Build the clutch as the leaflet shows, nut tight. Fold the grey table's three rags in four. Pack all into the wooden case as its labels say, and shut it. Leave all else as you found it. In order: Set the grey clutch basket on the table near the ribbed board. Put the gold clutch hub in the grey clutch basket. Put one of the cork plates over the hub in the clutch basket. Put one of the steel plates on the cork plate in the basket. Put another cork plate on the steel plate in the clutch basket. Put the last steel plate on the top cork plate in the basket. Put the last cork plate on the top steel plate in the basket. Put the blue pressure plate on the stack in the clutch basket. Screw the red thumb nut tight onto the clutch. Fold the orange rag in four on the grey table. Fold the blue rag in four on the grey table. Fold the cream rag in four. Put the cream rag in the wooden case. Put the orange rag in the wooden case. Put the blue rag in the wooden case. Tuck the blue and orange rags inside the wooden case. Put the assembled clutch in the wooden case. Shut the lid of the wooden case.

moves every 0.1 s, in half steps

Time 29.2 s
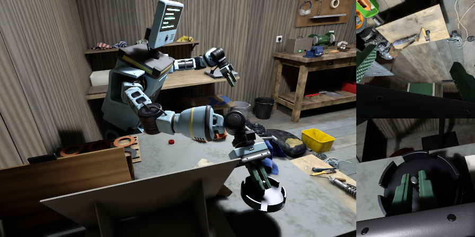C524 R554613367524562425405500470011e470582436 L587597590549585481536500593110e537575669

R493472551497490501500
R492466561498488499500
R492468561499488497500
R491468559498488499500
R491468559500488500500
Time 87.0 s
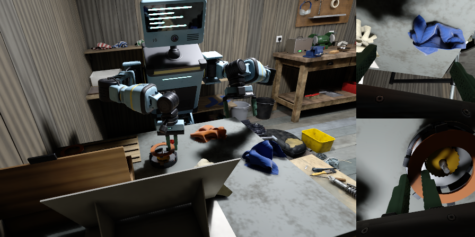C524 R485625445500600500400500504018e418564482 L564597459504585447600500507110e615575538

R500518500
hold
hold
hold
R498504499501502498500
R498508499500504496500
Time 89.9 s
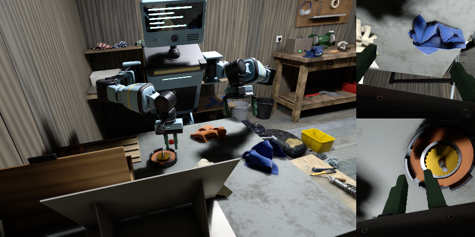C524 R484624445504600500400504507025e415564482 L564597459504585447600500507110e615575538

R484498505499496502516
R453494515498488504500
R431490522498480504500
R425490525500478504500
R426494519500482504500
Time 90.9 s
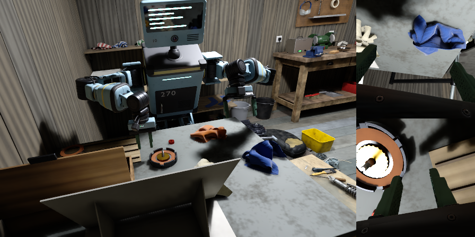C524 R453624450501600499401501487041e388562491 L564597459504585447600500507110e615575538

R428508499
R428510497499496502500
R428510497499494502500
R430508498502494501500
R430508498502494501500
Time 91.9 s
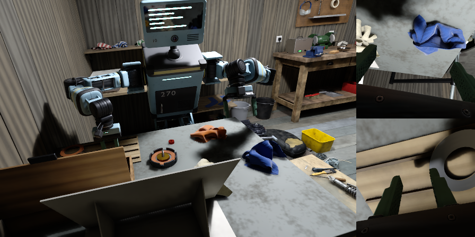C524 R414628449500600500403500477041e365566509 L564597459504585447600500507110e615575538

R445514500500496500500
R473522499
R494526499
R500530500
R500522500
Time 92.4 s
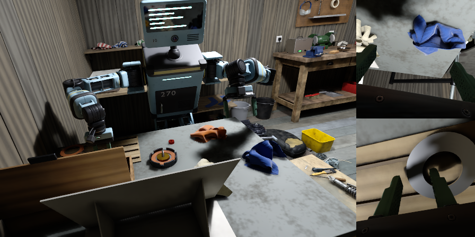C524 R407633449501600500403500475041e363568512 L564597459504585447600500507110e615575538

R500510500
hold
hold
R502500501500500500460
R503500499
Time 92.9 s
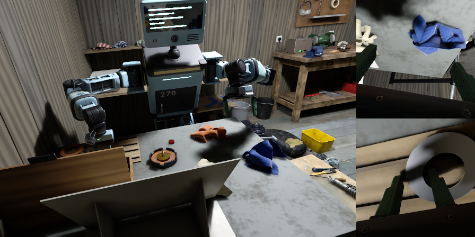C524 R407635449500600500403500475031e363569511 L564597459504585447600500507110e615575538

hold
hold
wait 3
R500492500
R499482502
R499476502
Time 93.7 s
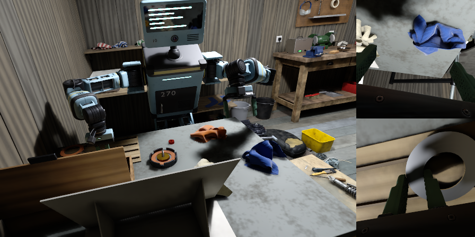C524 R407633449501600500403500475024e363568511 L564597459504585447600500507110e615575538

R505474503
R532476508
R560480515
R575482518e523486474
R576482519e531484469
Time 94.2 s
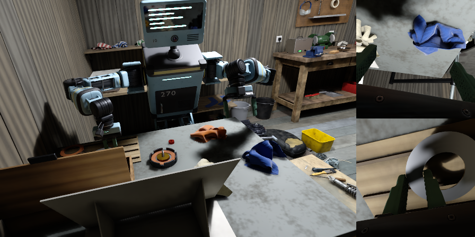C524 R418628452500600500403500475024e366566508 L564597459504585447600500507110e615575538

R576482519e533486468
R576482519500500500500
R576484519
R577484517
R571486507500498500500
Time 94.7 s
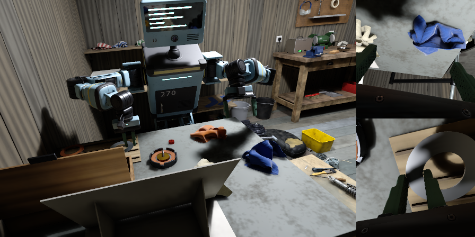C524 R439623457500600499403500475024e375563500 L564597459504585447600500507110e615575538

R570492497500494500500
R568496489500492500500
R569496490500492500500e554490468
R567494491500492500500
R568492489500492500500
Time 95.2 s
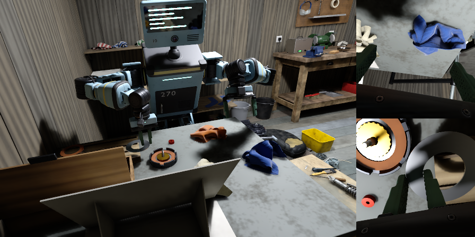C524 R455622455500600500405500470024e389562491 L564597459504585447600500507110e615575538

R569492490500492500500
R569496490500492500500
R568496489500492500500
R565496490498494499500
R562504486497496501500
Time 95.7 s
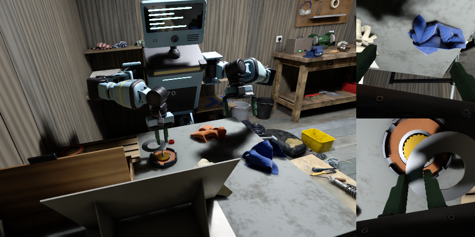C524 R476620452500600500407500462024e406561484 L564597459504585447600500507110e615575538

R554512484
R534522489500500500500
R511528497
R498532499
R497528501
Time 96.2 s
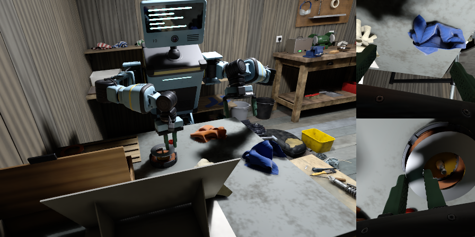C524 R483626450500600500408500462024e414565482 L564597459504585447600500507110e615575538

R500516500e500502500
R500506500e503498499
Re503498499
hold
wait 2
R500502500501500498500
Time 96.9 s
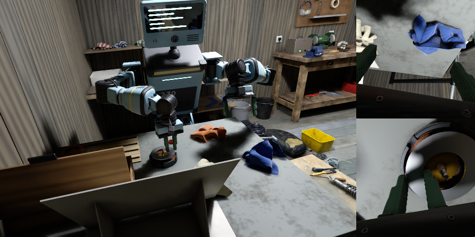C524 R483629449500600500408500462024e414565482 L564597459504585447600500507110e615575538

R500506500503500495500
R499510502504500493500
R499510502504500493500
hold
R500502500
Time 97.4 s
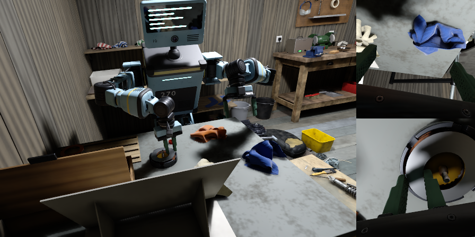C524 R483631450505600502408505462024e412567483 L564597459504585447600500507110e615575538

R500504500
R500504500
hold
hold
R500500500500500500510
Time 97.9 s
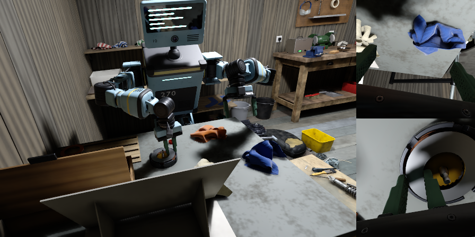C524 R483631450505600502408505462024e412568483 L564597459504585447600500507110e615575538

R500500500500500500506
hold
hold
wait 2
R500494500
R500482500
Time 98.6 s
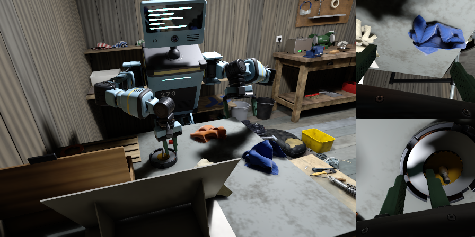C524 R483631450505600502408505462030e412568483 L564597459504585447600500507110e615575538

R500470500
R500464500
R500470500
R500484500
hold
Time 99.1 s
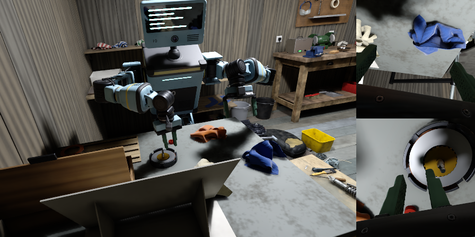C524 R483624450505600502408505462030e412564483 L564597459504585447600500507110e615575538

hold
R476496507498500504510
R451492514497502505500
R439490519497502505500
R439494519497502505500
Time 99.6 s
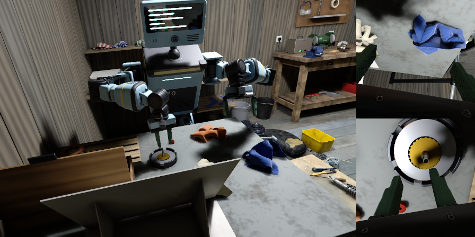C524 R475622452502600501407502463040e404563485 L564597459504585447600500507110e615575538

R434498516e441492520
R427502517e436494525
R422506517e431496531
R422508517e432502533
R423506515
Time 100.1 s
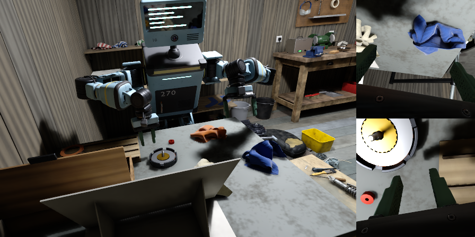C524 R457623457501600500407501463040e387562492 L564597459504585447600500507110e615575538

R422506517
R423504515499500502500
R424508518
R424508518
R423506515
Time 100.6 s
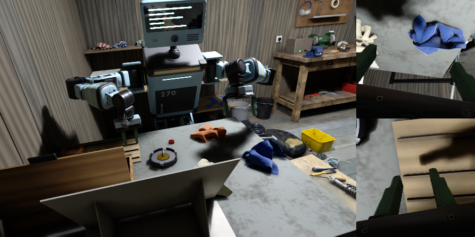C524 R435625462500600499407500463040e370564504 L564597459504585447600500507110e615575538

R423506515
R422506517
R422506517
R422506517500502500500
R423506515
